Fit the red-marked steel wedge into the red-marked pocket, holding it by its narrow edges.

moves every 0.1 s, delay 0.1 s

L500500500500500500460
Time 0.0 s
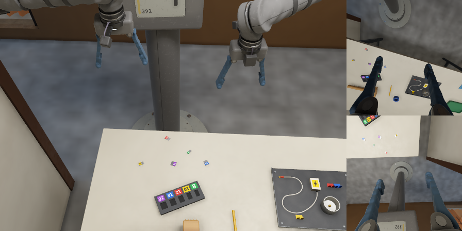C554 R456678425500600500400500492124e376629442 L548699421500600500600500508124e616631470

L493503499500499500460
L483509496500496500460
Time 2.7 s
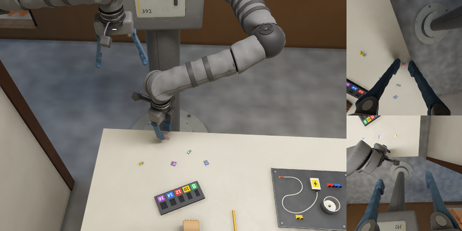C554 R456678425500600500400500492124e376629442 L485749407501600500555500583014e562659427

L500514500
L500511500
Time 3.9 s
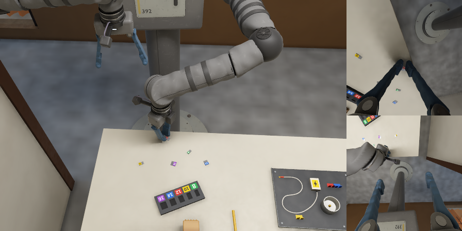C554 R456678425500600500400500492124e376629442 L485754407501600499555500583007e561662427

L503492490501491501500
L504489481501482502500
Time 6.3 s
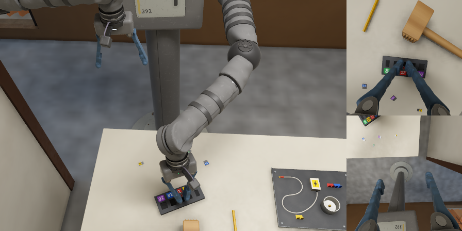C554 R456678425500600500400500492124e376629442 L501748344509596475406500465007e546673425

hold
hold
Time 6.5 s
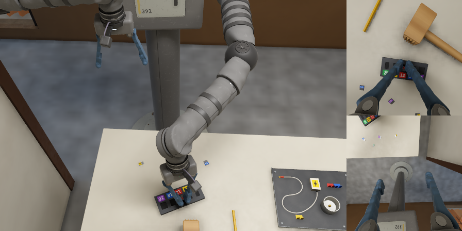C554 R456678425500600500400500492124e376629442 L502749343510596474407500463007e545673425

hold
hold
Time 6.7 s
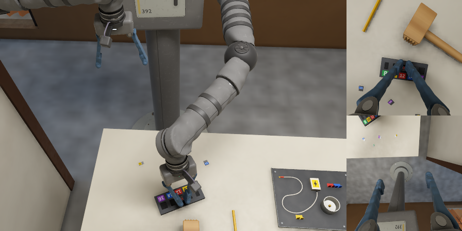C554 R456678425500600500400500492124e376629442 L502749343510596474407500464007e545674425

L500502500
L500504500
L499505500
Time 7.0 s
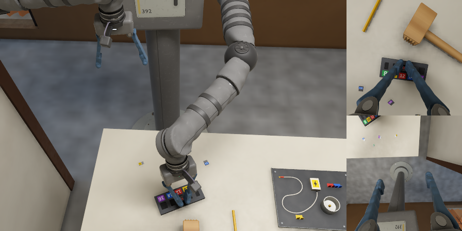C554 R456678425500600500400500492124e376629442 L502750343510596474407500464007e545674425

L499504500
hold
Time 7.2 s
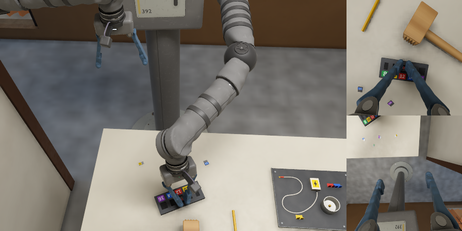C554 R456678425500600500400500492124e376629442 L501750343510596474407500464007e545674425

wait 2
L501501500500500500507
hold
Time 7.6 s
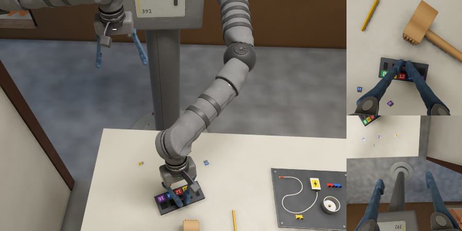C554 R456678425500600500400500492124e376629442 L501751343510596474407500464007e545674425

hold
hold
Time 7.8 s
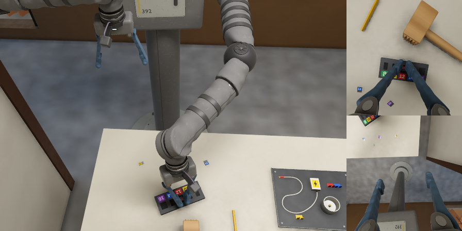C554 R456678425500600500400500492124e376629442 L502751343510596474407500464014e545674425

L500500500
hold
L500497500
L500492500
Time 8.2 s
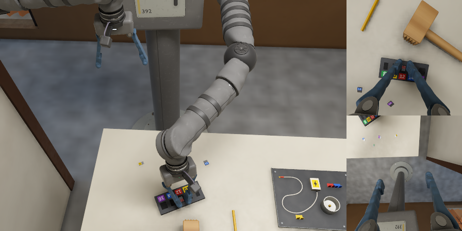C554 R456678425500600500400500492124e376629442 L502751343510596474407500464014e545674425

L499481501500500500540
L498468504500500500540
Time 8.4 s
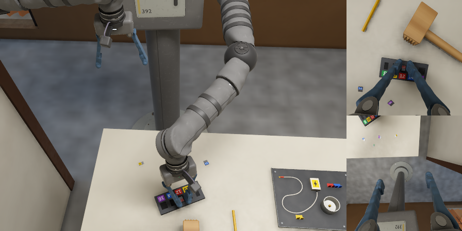C554 R456678425500600500400500492124e376629442 L502748343510596474407500464014e546673425

L497456506500500500540
L496450508500500500540
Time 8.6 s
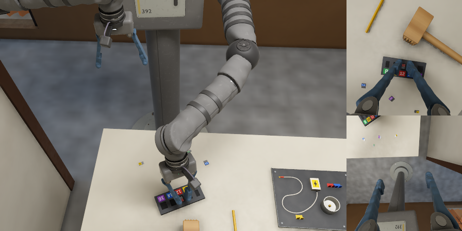C554 R456678425500600500400500492124e376629442 L501742344510596474407500464014e547669425

L497453508501500500540
L497462507501500500530
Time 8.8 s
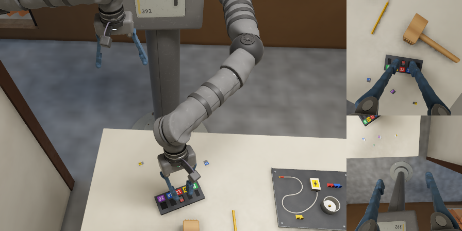C554 R456678425500600500400500492124e375629442 L500733345510596474407500464054e549664425

L498475505
L499487503
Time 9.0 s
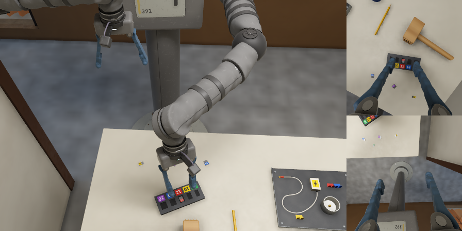C554 R456678425500600500400500492124e375629442 L500728346510596474407500464056e550661425

hold
hold
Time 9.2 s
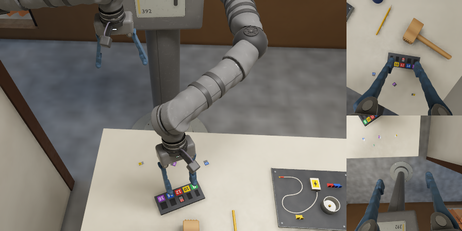C554 R456678425500600500400500492124e376629442 L500727347510596474407500464060e550660425

hold
hold
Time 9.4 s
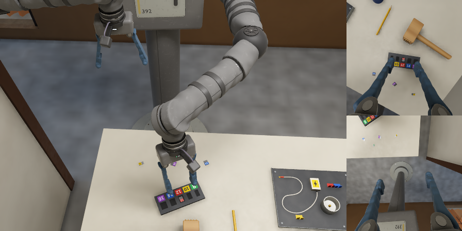C554 R456678425500600500400500492124e376629442 L500727347510596474407500464060e550660425

hold
hold
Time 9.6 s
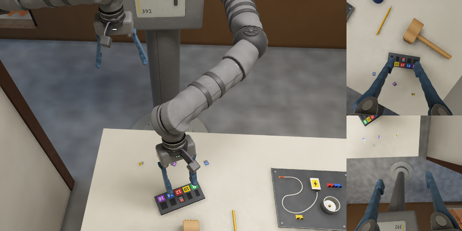C554 R456678425500600500400500492124e376629442 L500727347510596474407500464060e550660425

hold
hold
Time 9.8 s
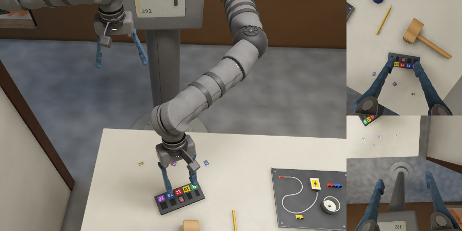C554 R456678425500600500400500492124e376629442 L500727347510596474407500464060e550660425

hold
hold
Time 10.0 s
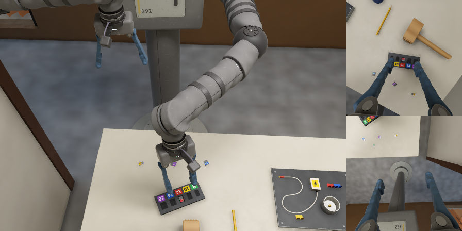C554 R456678425500600500400500492124e376629442 L500727347510596474407500464060e550660425

done
